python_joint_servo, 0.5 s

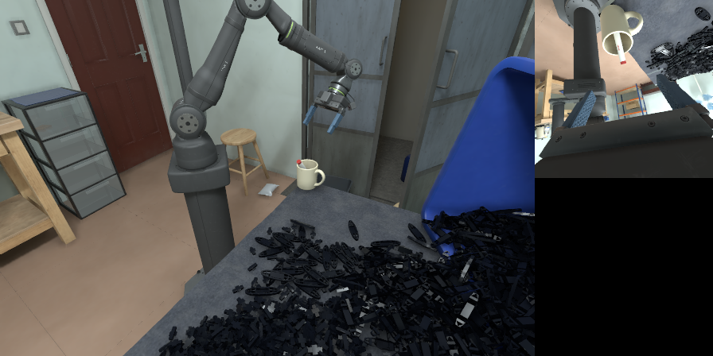R joints -90 41 80 -17 97 -23, 82 450 956, 30 -59 -75, 89 46 0, 110. Camera 1006 122 1348, -84 12 -53, 17 98 -6
arm.servo_j([-1.579, 0.718, 1.396, -0.302, 1.687, -0.399])
arm.gripper.move(0.110)

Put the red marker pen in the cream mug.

finish()
